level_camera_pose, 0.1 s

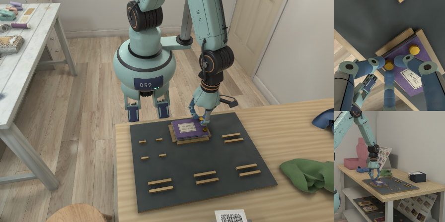R 153 559 508, 0 100 1, -82 0 -57, 19, tips 0 -17 146, 16 9 147, -15 9 147. Base. Camera 615, 3 72 69, 100 -4 0
R538640377500600501418500443019t500500500i500500500m500500500 B500500500

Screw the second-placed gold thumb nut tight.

R538640377499600500455500411020i501500500m501500500
